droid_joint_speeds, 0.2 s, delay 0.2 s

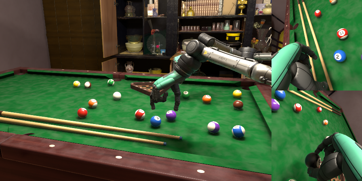R joints 105 45 -62 101 64 -69 10, 693 -120 119, 23 -8 -97, 76 63 12, 23, tips 16 20 125, 16 71 125, 6 45 63, -10 43 56, -22 42 51. L joints 125 56 -86 99 67 -74 50, 692 240 105, -1 0 -100, -100 -9 1, 42, tips 15 -8 125, 15 -86 126, 6 -44 74, -10 -40 66, -22 -39 60. Torso joints 21. Base. Camera 547 988 396, 30 -91 -29, -95 -31 -2

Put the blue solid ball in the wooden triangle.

[0.02, -0.16, 0.00, -0.67, -0.20, 0.09, -0.03, 0.91, 0.000, 0.000, 0.000, 0.000, 0.000, 0.000, 0.000, 0.000, 0.000, 0.000, 0.000, 0.000, 0.000, 0.000, 0.000, -0.14, -0.13, 0.06, -0.24, 0.22, 0.33, -0.70, 0.62, 0.000, 0.000, 0.000, 0.000, 0.000, 0.000, 0.000, 0.000, 0.000, 0.000, 0.000, 0.000, 0.000, 0.000, 0.000, 0.000, 0.000, 0.000, 0.00]
